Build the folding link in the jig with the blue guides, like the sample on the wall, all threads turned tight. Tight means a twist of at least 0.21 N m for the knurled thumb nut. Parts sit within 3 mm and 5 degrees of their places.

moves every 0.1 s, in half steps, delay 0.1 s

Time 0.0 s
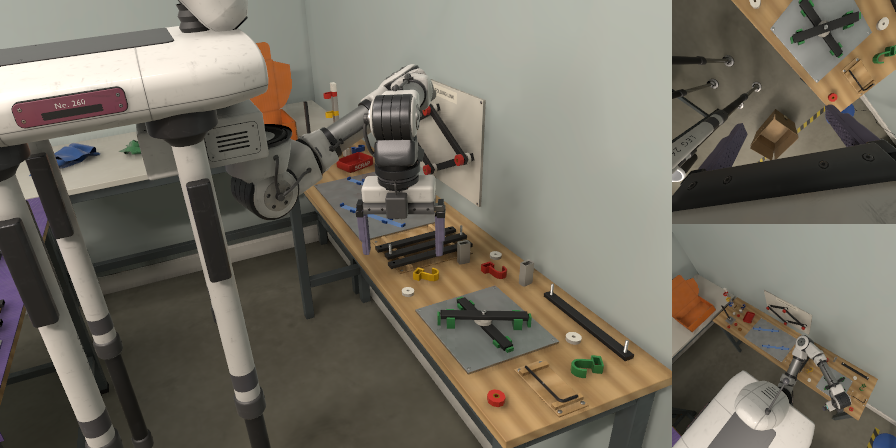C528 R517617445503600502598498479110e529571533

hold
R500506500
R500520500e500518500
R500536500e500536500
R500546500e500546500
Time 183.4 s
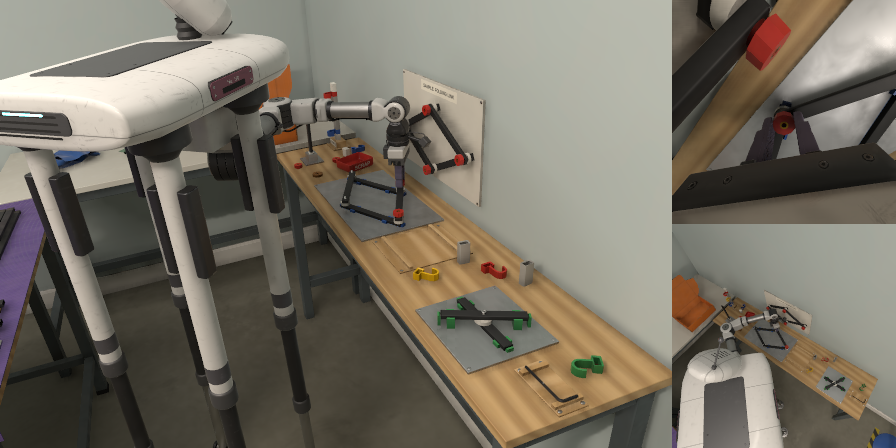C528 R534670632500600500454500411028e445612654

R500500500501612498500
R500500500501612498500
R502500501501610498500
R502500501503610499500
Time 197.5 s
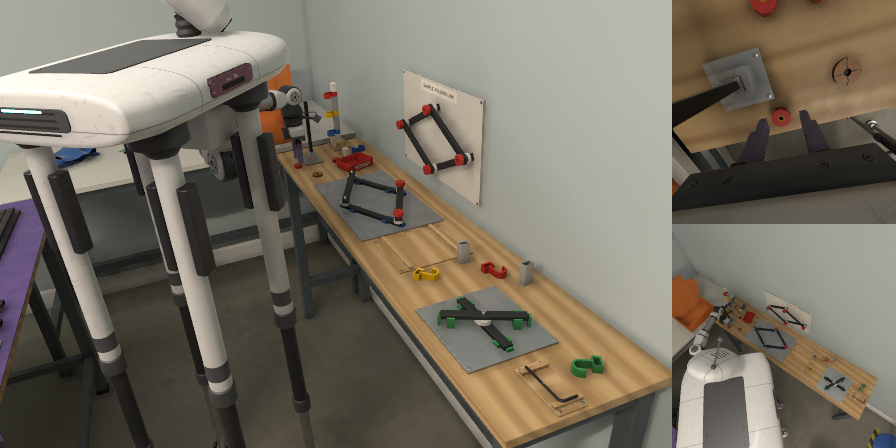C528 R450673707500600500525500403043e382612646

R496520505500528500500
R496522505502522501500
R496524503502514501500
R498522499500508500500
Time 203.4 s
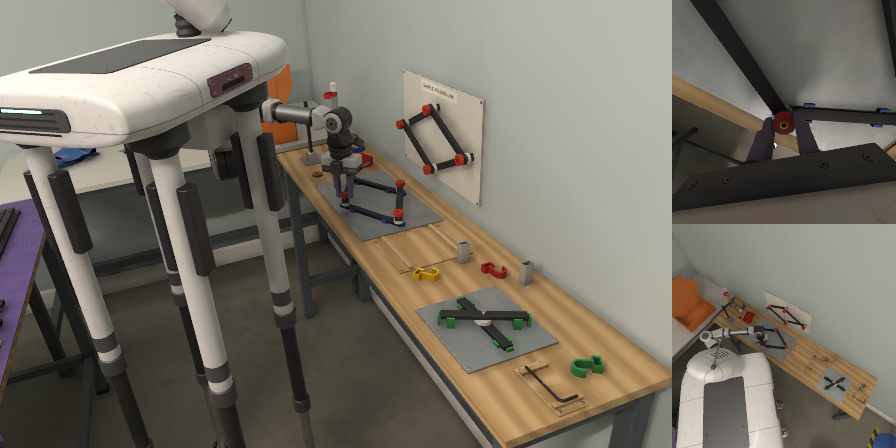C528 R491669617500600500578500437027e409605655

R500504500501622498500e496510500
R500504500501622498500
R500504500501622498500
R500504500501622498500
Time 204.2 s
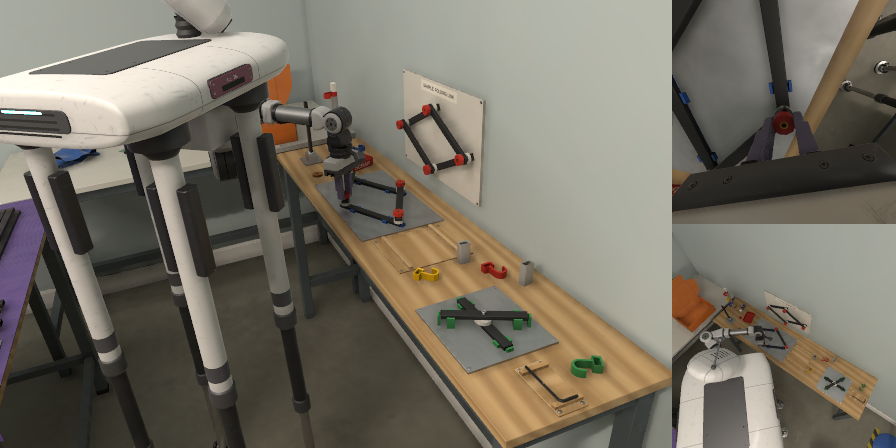C528 R491669617500600500423500437027e408607655

R499504502503622499500
R499504502503622499500
R499504502503622499500
R499504502503622499500
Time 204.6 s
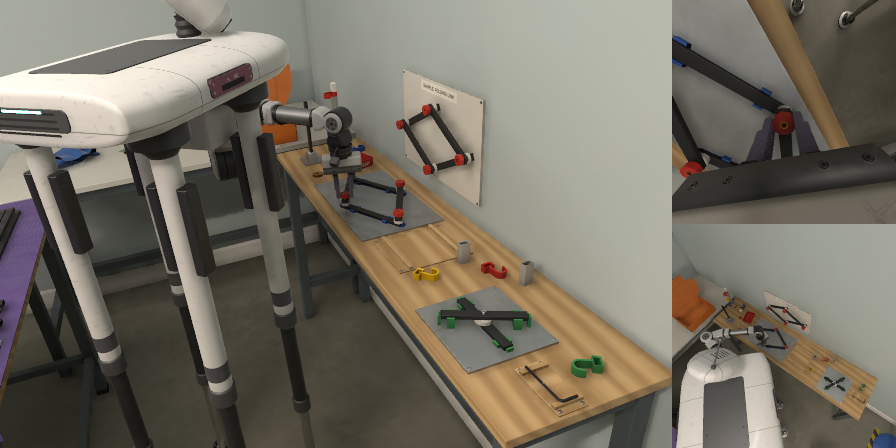C528 R491669617500600499402500520027e408608655

R499504502501622498500
R499504502501622498500
R500504500501620498500
R500504500501622498500e500512500
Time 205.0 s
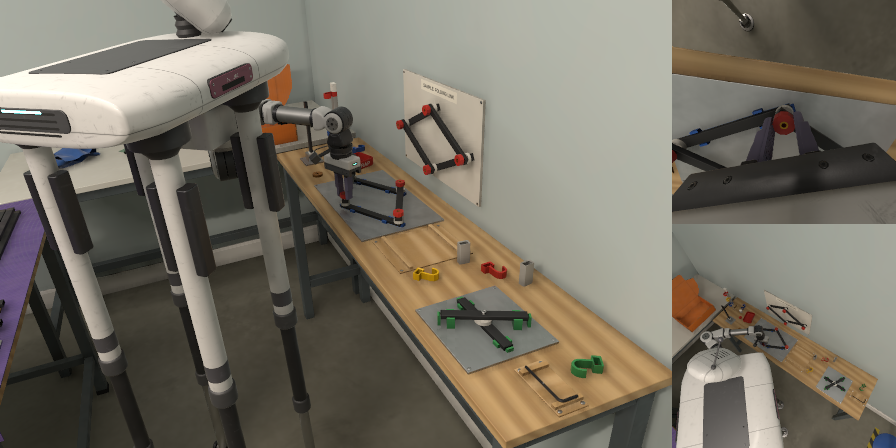C528 R491669617499600500453500588027e409607655

R500504500501622498500
R500504500501614498500
R500504500501572498500
R500504500499528497500
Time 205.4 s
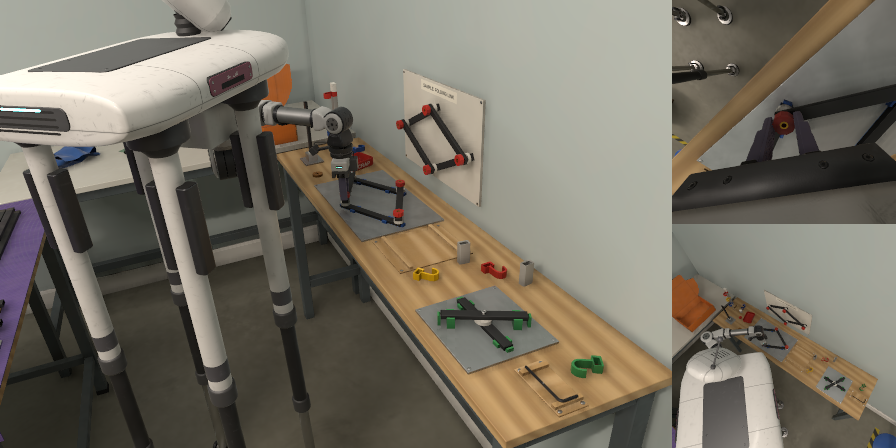C528 R491669617499600500525500597027e409608655

hold
R500502500500502500500
hold
hold
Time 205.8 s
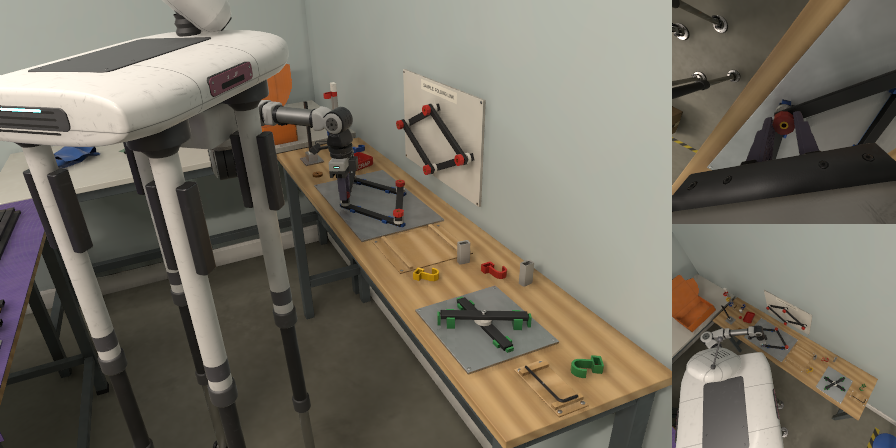C528 R491669617500600500528500596027e409608655

R500504500500496500510
R500504500500486500500
R500502500498448499500
R500502500498410499500
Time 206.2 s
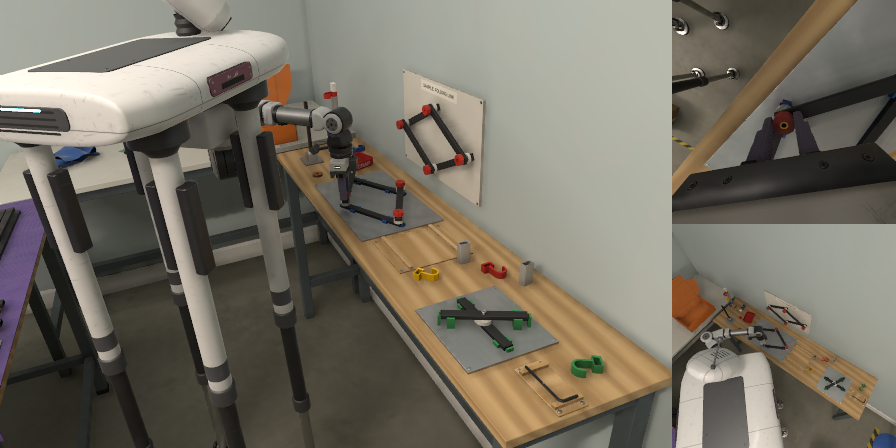C528 R491669617500600500512500599027e408608655

R500502500500390500500e497504501
R500500500499386502500
R500500500497386501500
R500500500498386499500
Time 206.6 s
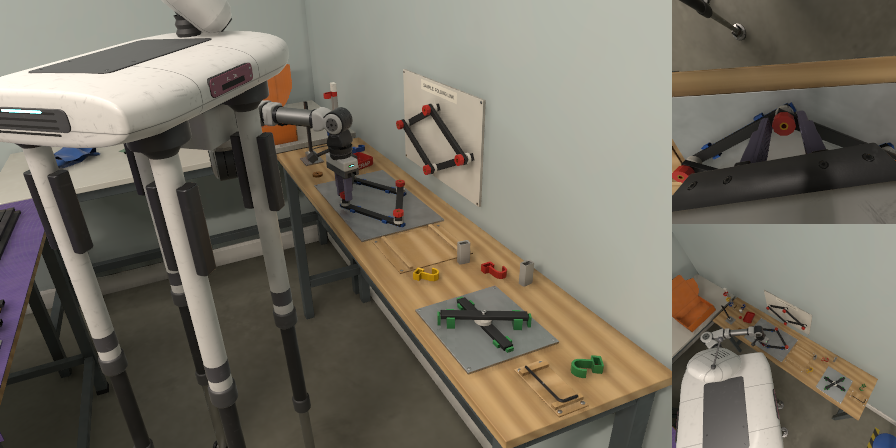C528 R491670617500600500435500576037e408608655

R500500500500386500500
R500500500499386502500e502502501
R500500500497386501500
R500500500498384499500
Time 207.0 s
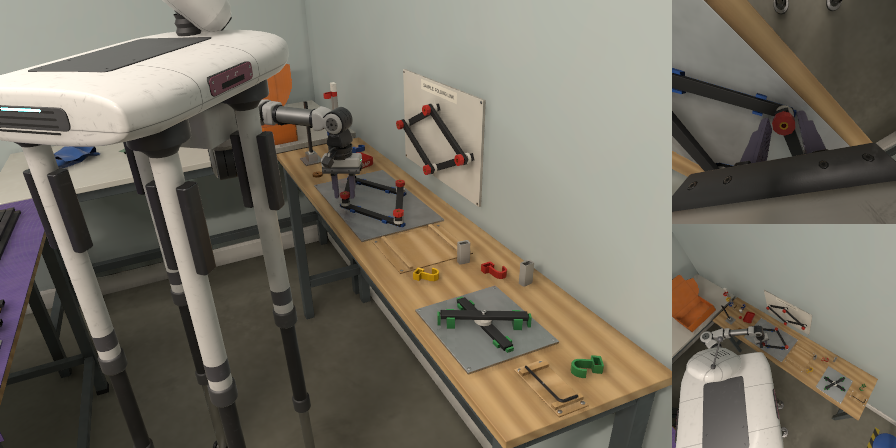C528 R491670617500600499400500503037e408608655

R500500500500384500500
R500500500499386502500
R500500500499386502500
R500500500500386500500e500504500
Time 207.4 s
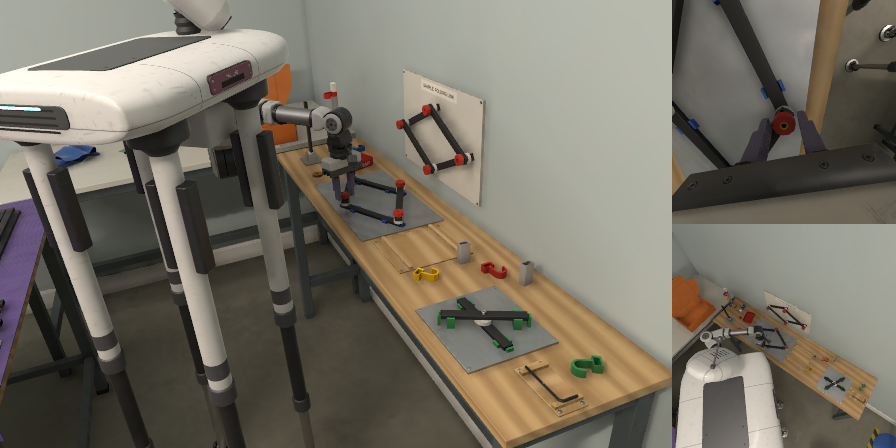C528 R491670617500600500432500427037e408607655

R500500500500386500500
R500500500498386499500
R500498500498386499500
R500500500500386500500
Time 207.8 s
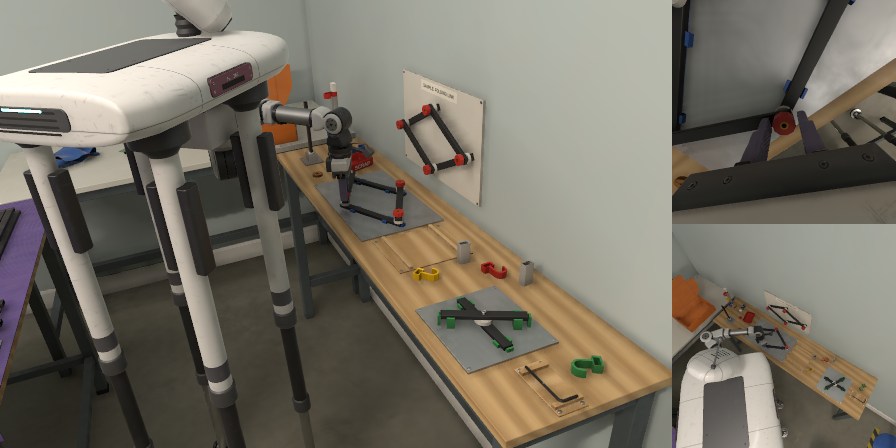C528 R491670617500600500509500400037e408607655

R500500500499386502500
R500500500499386502500e502500501
R500500500500386500500
R500500500500386500500
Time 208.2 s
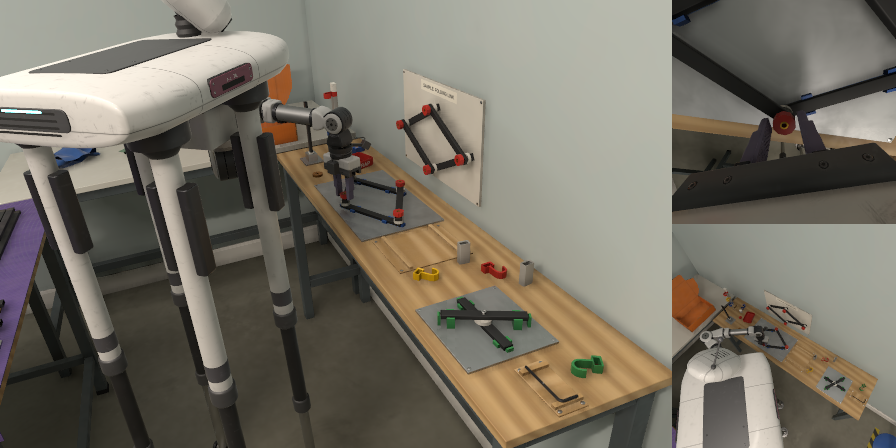C528 R491670617500600500580500440037e408606655

R500498500498386499500
R500500500498386499500e498498499
R500500500499386502500
R500500500499394502500e502498501
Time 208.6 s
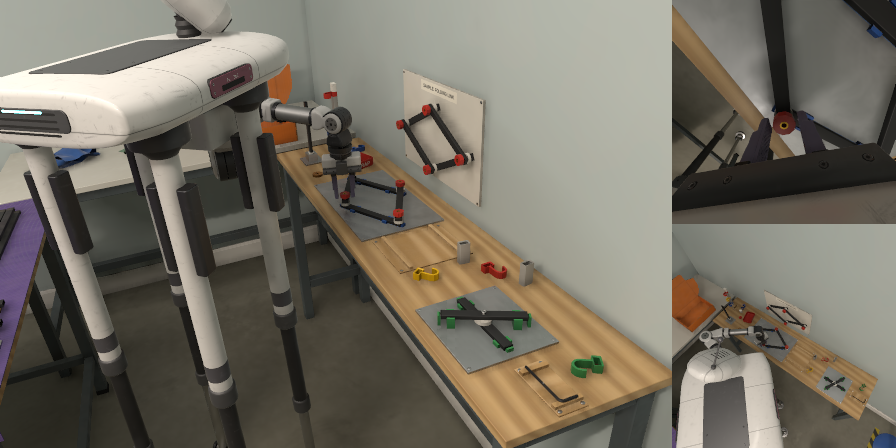C528 R491669617500600500598500520037e408604655

R500500500500432500500
R500500500500474500500
hold
hold
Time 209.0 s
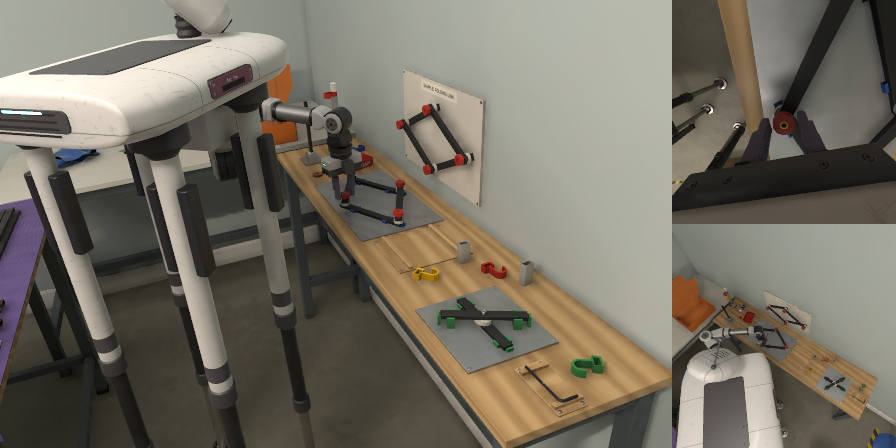C528 R491669617500600500587500549037e409604655

R500500500500500500463
hold
hold
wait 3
R500500500500508500500
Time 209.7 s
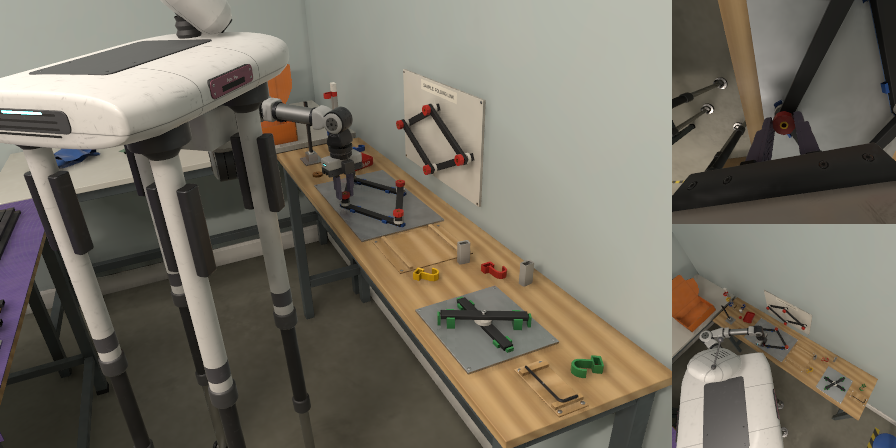C528 R491669617500600500587500548028e409604655

R500500500500548500500
R500500500500590500500
R500500500500610500500
R500500500501614498500
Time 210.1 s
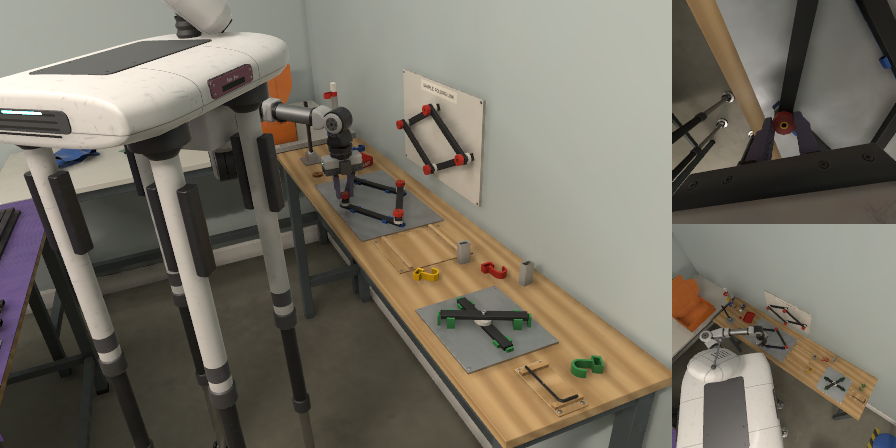C528 R491669617500600500600500507028e409605655

R500500500501614498500
R500500500501614498500
R500500500501616498500
R500500500501616498500
